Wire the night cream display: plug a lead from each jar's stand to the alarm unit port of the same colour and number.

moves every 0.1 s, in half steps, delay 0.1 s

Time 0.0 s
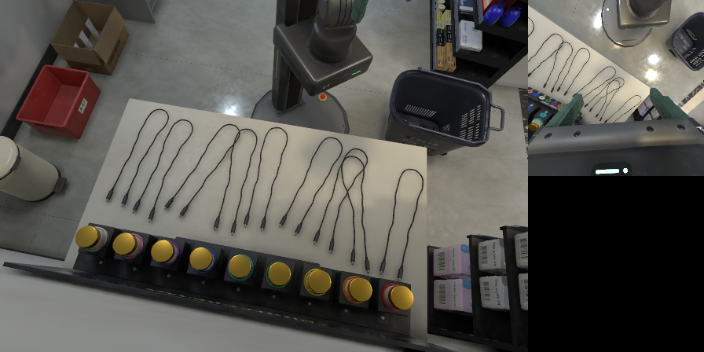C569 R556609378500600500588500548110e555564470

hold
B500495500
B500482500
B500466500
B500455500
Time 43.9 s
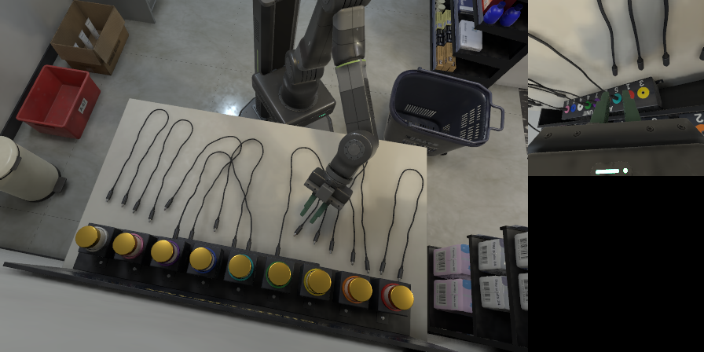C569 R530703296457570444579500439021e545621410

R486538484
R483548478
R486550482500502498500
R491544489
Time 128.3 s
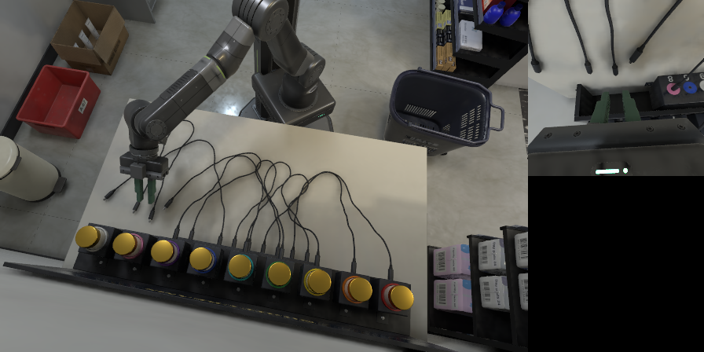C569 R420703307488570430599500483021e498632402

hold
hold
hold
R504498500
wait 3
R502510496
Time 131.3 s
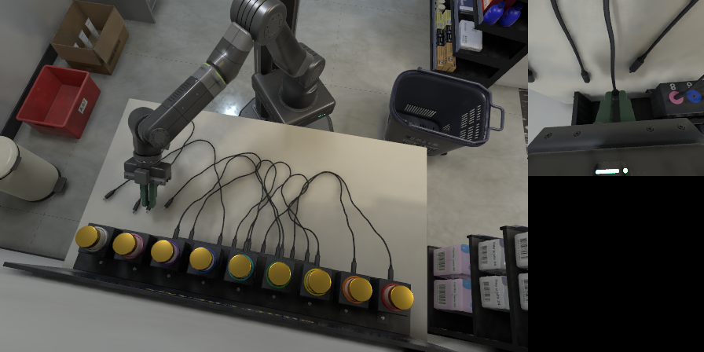C569 R421707307488571430598500483010e497633400

R571430540
R584438530
R591446517
R597454502
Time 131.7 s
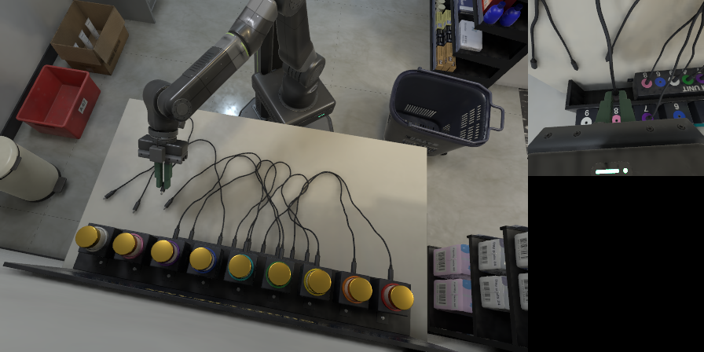C569 R437692315488571430598500482010e510624412

R599464486
R599474470
R588494457
R566516450
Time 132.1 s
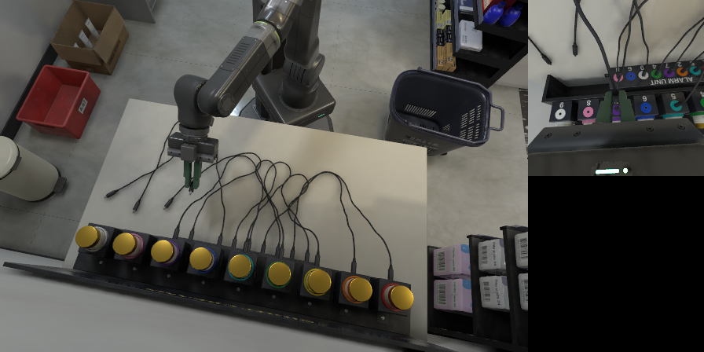C569 R458685311488571431598500483010e522620420

R540534449
R517544454
R501548462
R496550464
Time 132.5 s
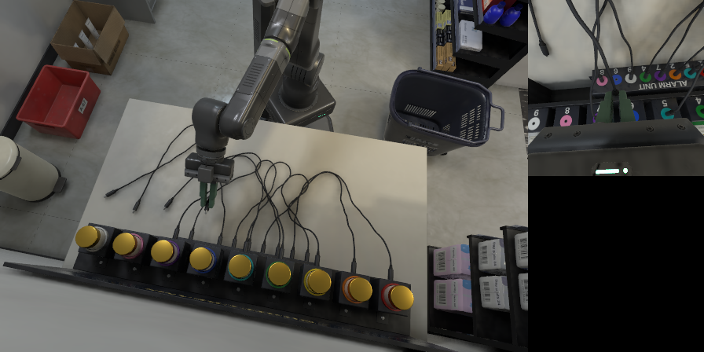C569 R465693300488571431598500483010e523621414

R494548464
R494548464
R494542470
R497530478
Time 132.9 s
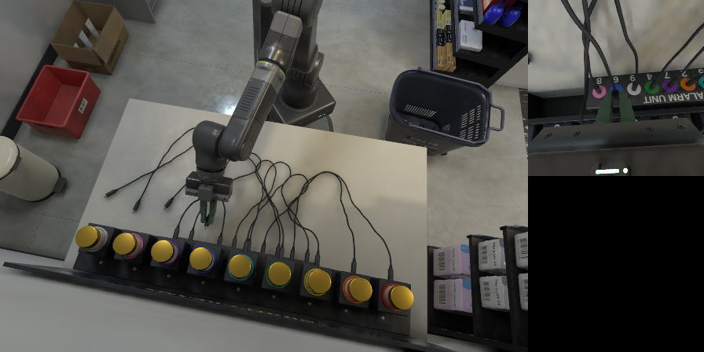C569 R463704292488571431599500483010e519625404

R499516488
R500506496
hold
R502498502
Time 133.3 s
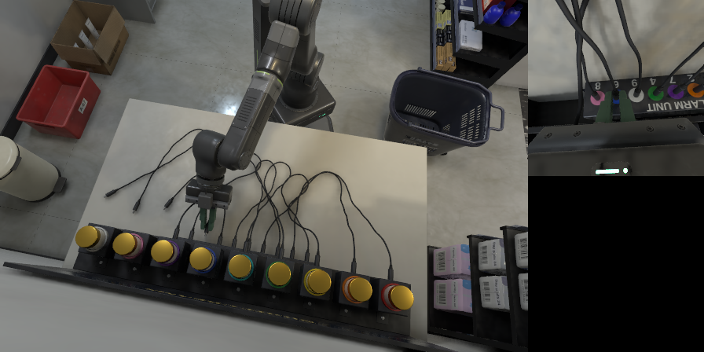C569 R463708290488571431598500483010e518627400

hold
R502504498
R499512490498500500500
R498512484
R498506484
R498500484
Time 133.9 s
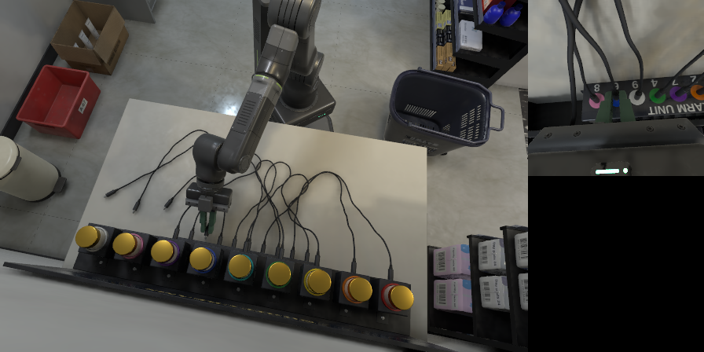C569 R462710287488570430598500483010e517628398

R498498484
R498498484
R500498480
R499500476
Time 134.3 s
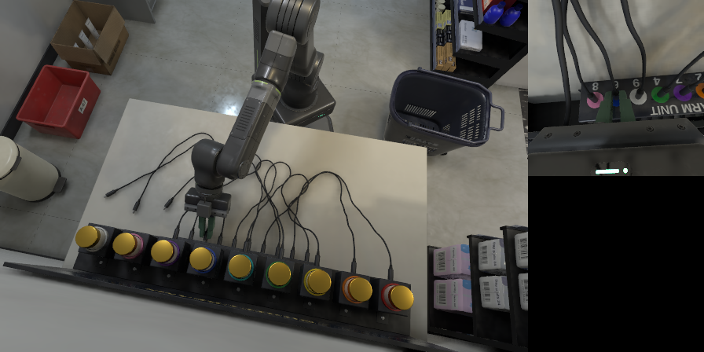C569 R462710284488571431598500483010e516629395

R499500474
R500500484
R501498494
R500498500
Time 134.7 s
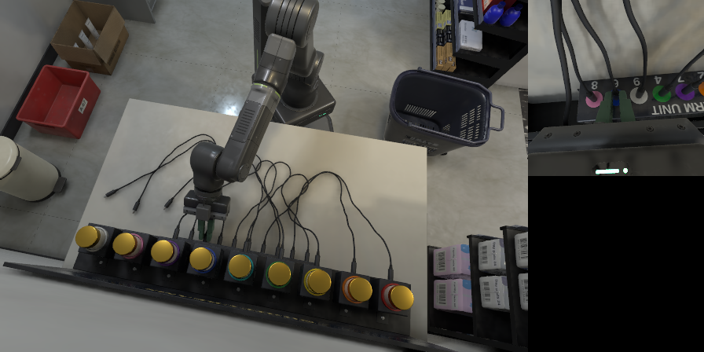C569 R461710283488572431598500483010e516630394

hold
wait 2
R502498502500500500500
hold
hold
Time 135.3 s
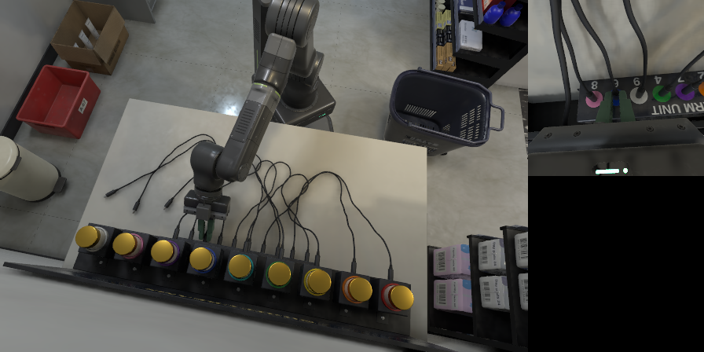C569 R461710283488571431598500483010e516630394

hold
R502498502500500500511
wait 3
R500498502
hold
R501492506498500500500
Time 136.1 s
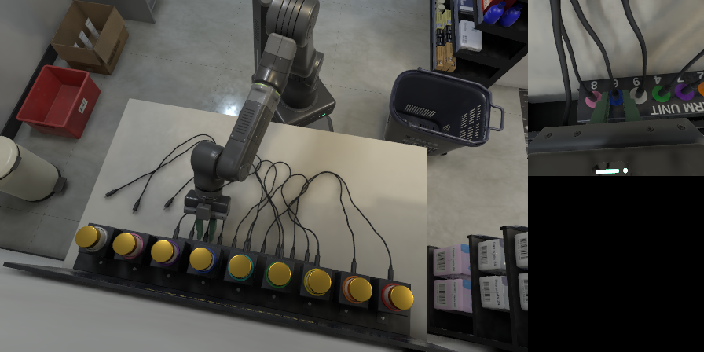C569 R462710283488571431598500483021e516630394

R504478514
R505460528
R509440545498502502500
R513422557
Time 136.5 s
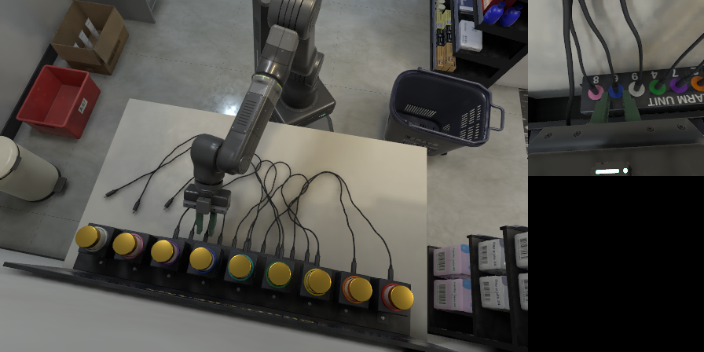C569 R462705287488571430598500482021e517628398

R514414563500504500500
R504422566
R486434572500506500500
R462458573500508500500
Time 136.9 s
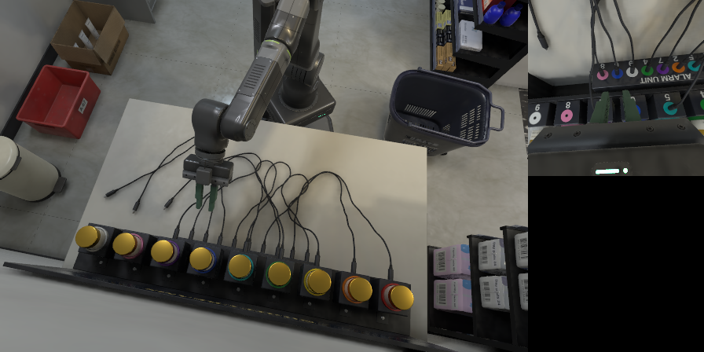C569 R463688301485570430598500480021e523621413

R438490568500508500500
R420518558500510500500
R411530545500510500500
R407534531500508500500
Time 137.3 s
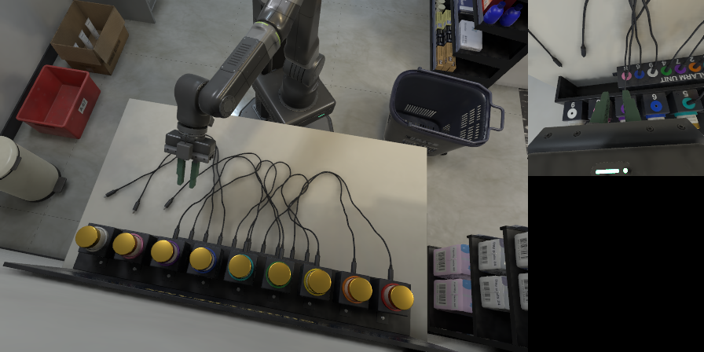C569 R449687314481570431596500473021e522620420

R405536513500506500500
R405538497
R406540489500504502500
R410538489500504502500
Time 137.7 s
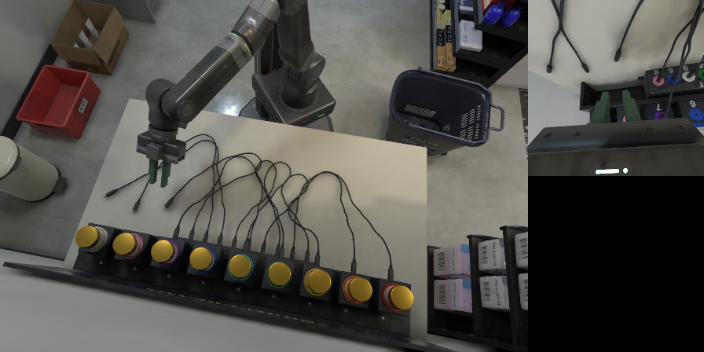C569 R428695316479570432595500470021e511623413

R422532489500504500500
R437526491
R457516493
R475510497
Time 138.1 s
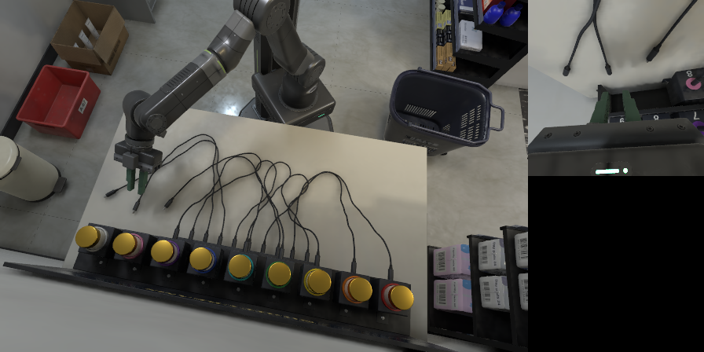C569 R412702313477570433595500468021e499630405

R492504499
hold
hold
R500508496
R497522488
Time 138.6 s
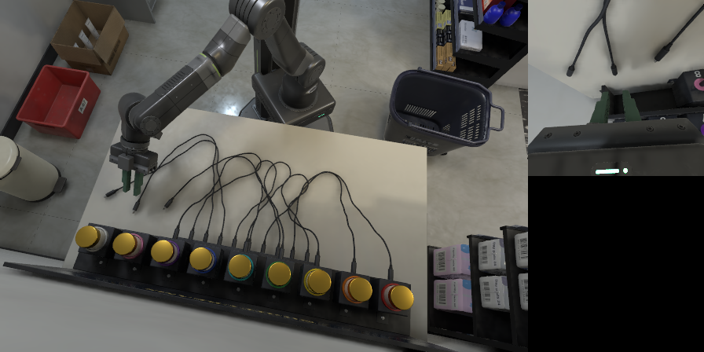C569 R409703313477570432595500467021e496632403

R494538481502496500500
R491548477
R494548481500496502500
R496542486
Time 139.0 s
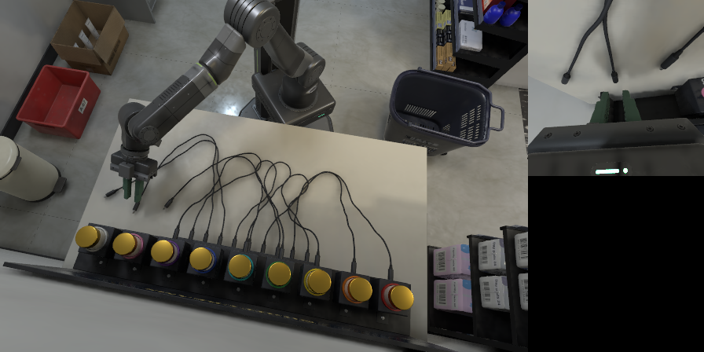C569 R408711309478571433595500469021e492636399

R499530494500498500500
R500520500
R502508502
hold
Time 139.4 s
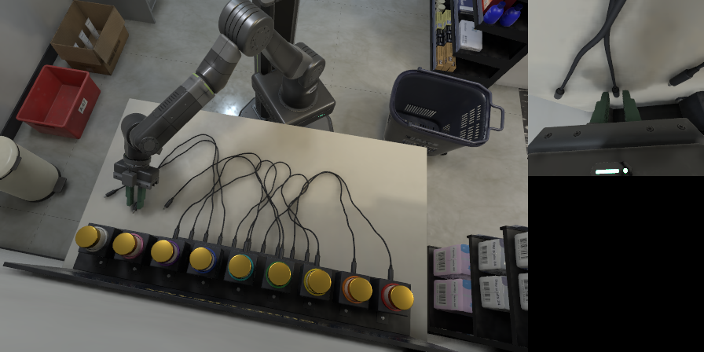C569 R407718307479571432596500471021e490638396

hold
R500498502500500500479
hold
hold
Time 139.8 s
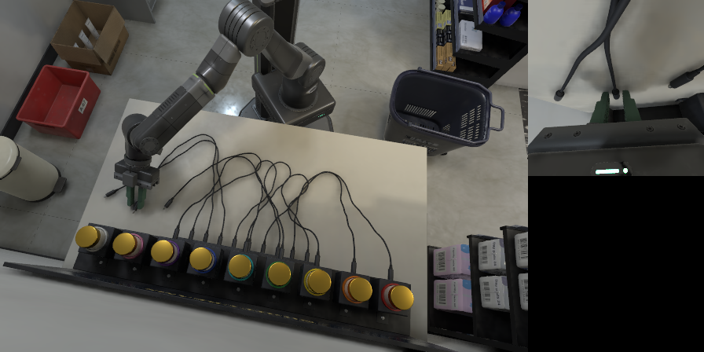C569 R407718307479571432596500471021e490639396

R502500500
hold
hold
hold
hold
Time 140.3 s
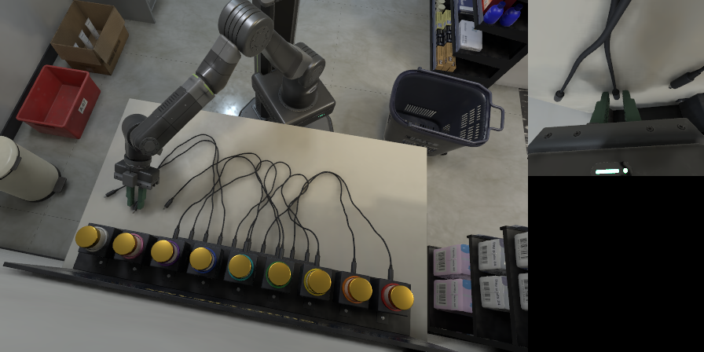C569 R407719307479571432596500471021e490639396

hold
hold
R502494502
R502480502
R502460502
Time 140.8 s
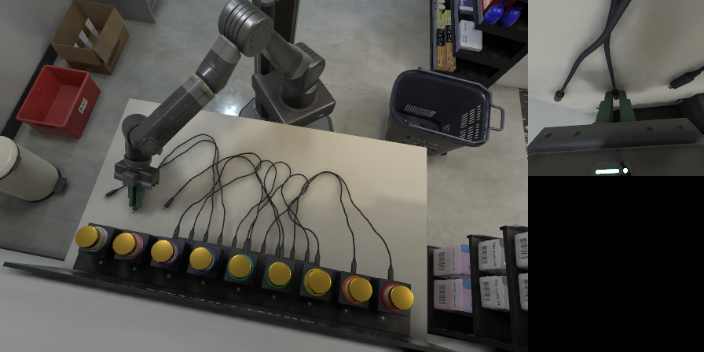C569 R407718307479571432596500471010e490639396

R506434503500498500500
R519416506500496500500
R546422515500496500500
R574440525500496500500
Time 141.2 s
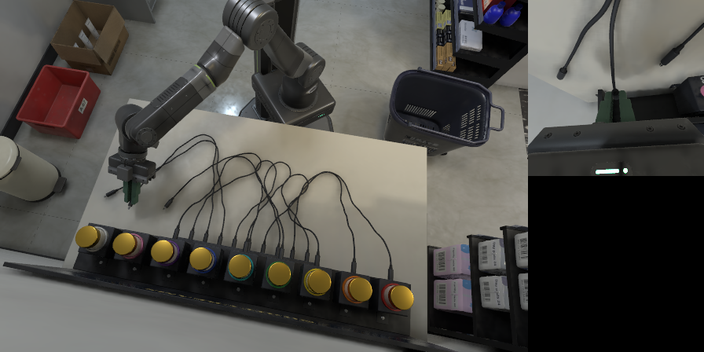C569 R409706308480571432596500472010e493635399

R590456529
R594464531500496500500
R596468531
R596466525500496500500
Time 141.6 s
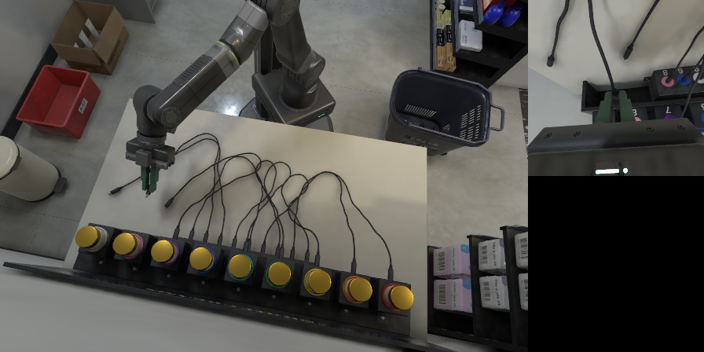C569 R426695314481570431597501474010e507626410

R595462505500496500500
R590458479502494500500
R579458454
R571458439500496498500
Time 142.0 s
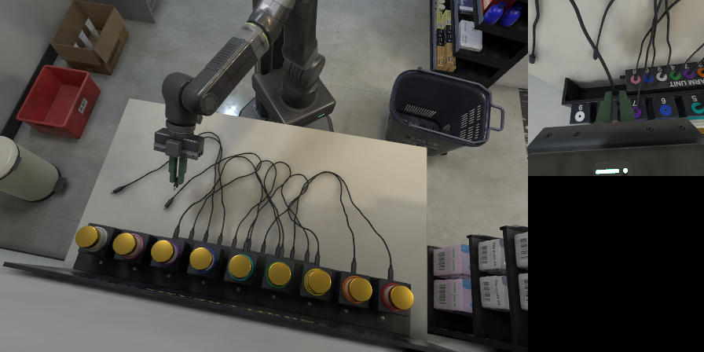C569 R446687315483571431597501477010e520620419

R568456431498496498500
R566458432498496500500
R562468430500496500500
R554484429500496500500
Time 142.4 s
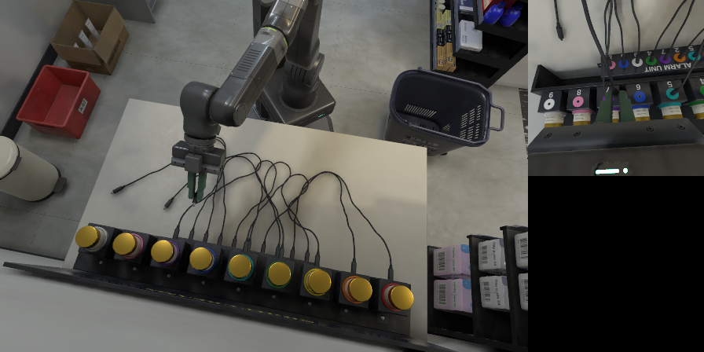C569 R461678301485571431598500480010e524620416

R539508437
R524528449498498500500
R512530466
R506522481
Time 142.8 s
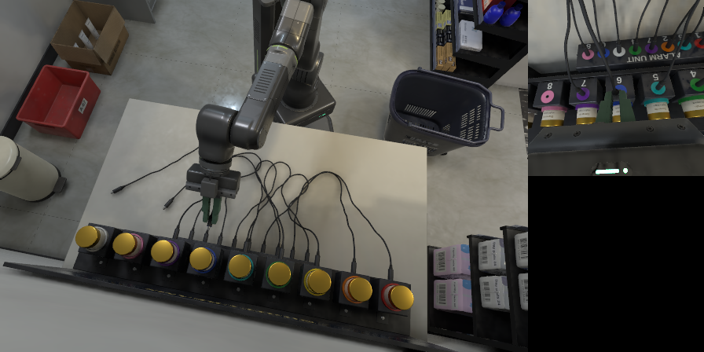C569 R470680287487571431598501482010e524623407

R503510494
hold
R500498502
hold
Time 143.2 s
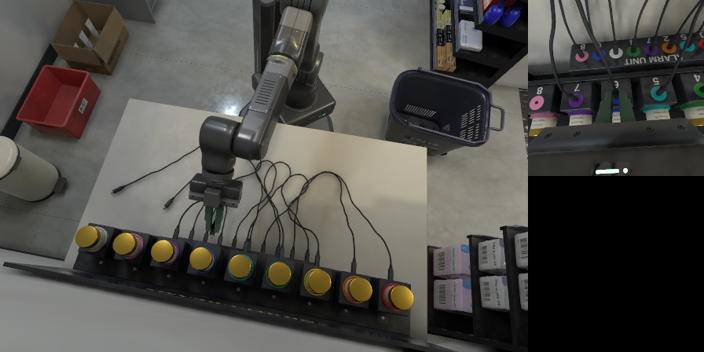C569 R470683284487571430598500482010e523624405

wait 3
R500498504
hold
R500498502
hold
R500498502
R500502498
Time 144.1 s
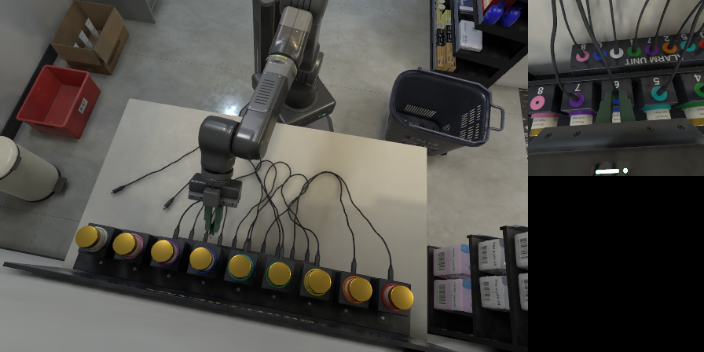C569 R470683284487571430598500482010e523624405

R499510492500498500500
R498512486
R498504484
R498500484
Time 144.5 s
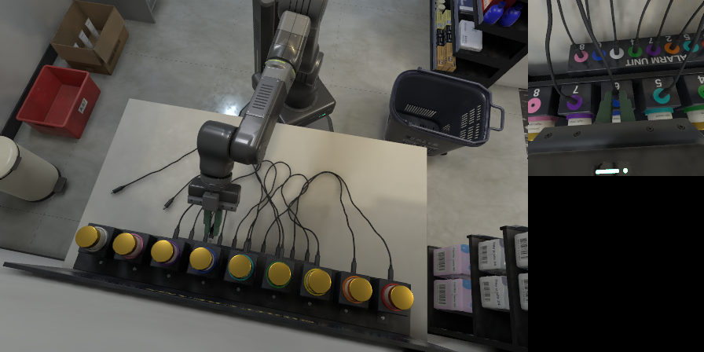C569 R470685282488571430599500483010e522625403

R498498484
R498498482
R497500478
R499502478
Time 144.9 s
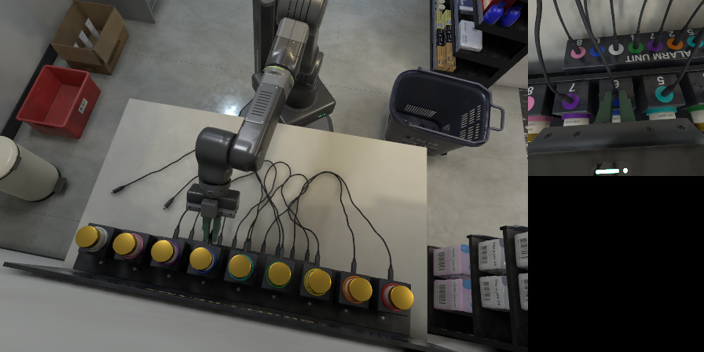C569 R469685279488571431599500483010e521627399

R499502478498500500500
R500500484
R499498494
R500498500
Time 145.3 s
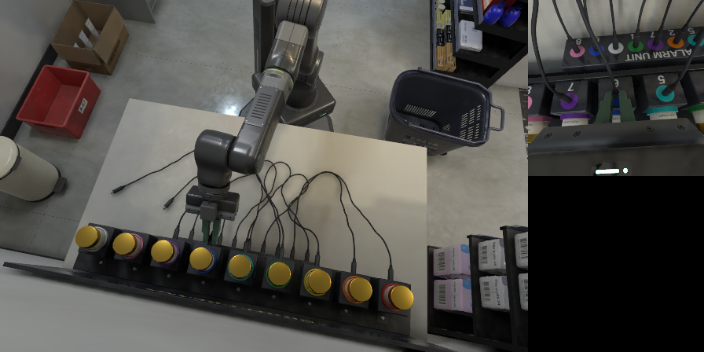C569 R469685278488572432599500483010e521628397

hold
R500496500
hold
hold
R502498502500500500500
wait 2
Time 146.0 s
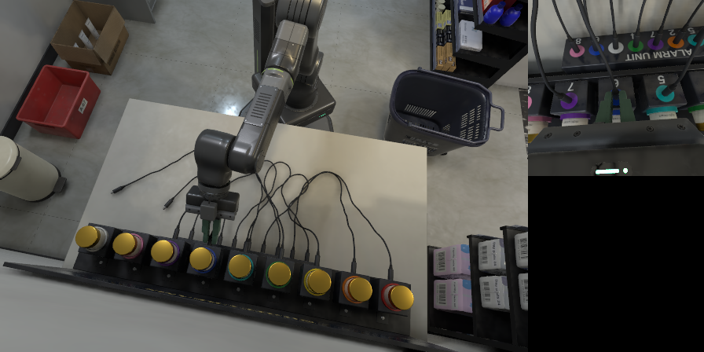C569 R469685278488572431599500483010e521627398

hold
R500498502500500500511
hold
hold
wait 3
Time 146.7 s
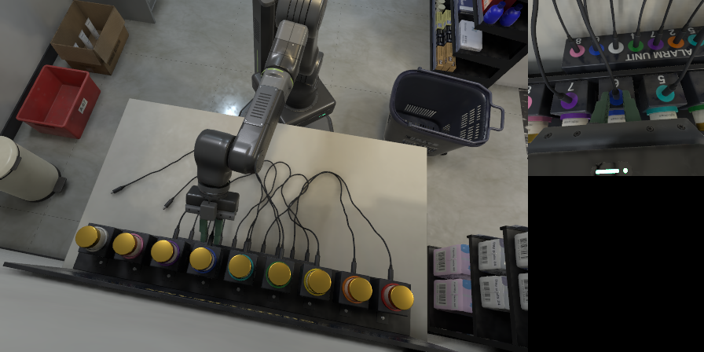C569 R469685278488572431599500483021e521627398

R503492506498500500500
R504476516496502500500
R504458532498504500500
R502442554498508500500
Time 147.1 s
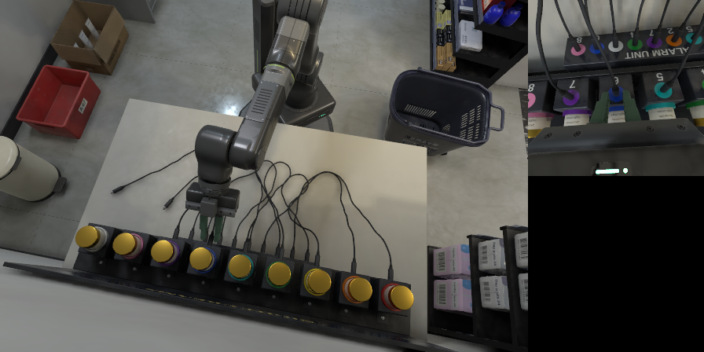C569 R469682280487571430598500482021e522626400

R493448573498512500500
R470482584500518500500
R448518587500524500500
R440538584500526500500
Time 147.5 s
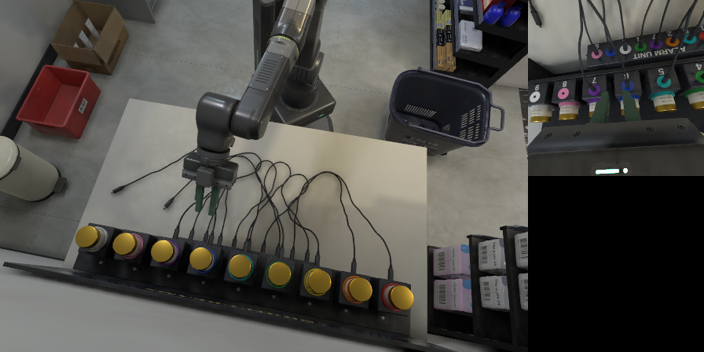C569 R465675295480570432596500472021e525621412

R439544582500526500500
R439548578500526500500
R436552572500524500500
R432560558502524500500
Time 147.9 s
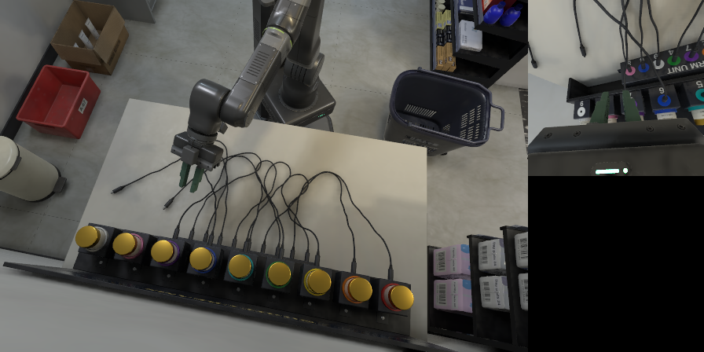C569 R451686312468570436589499454021e525619420

R434564534502520500500
R444564501500514502500
R456554483500508502500
R472536481500504500500
